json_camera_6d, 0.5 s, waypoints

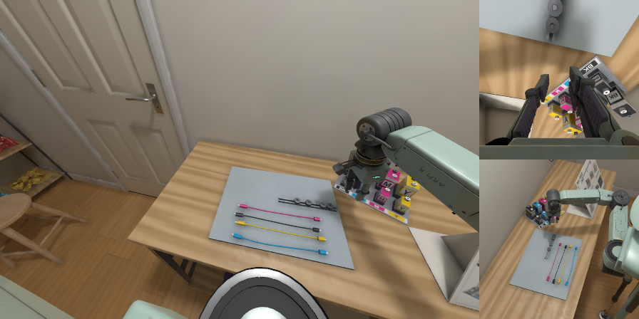R 377 101 516, 26 70 66, -2 -68 73, 32. Base. Head 19 43. Camera 524, 0 -73 -68
{"arm": {"position": [0.377, 0.101, 0.516], "rotation": [-0.967, 0.198, 0.163, -0.016, -0.682, 0.731], "gripper": 0.032}, "base": [0.000, 0.000, 0.000], "head": [0.332, 0.749]}

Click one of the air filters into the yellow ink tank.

{"arm": {"position": [0.311, 0.131, 0.528], "rotation": [-0.925, -0.005, 0.381, 0.291, -0.654, 0.698], "gripper": 0.032}, "base": [0.000, 0.000, 0.000], "head": [0.332, 0.749]}
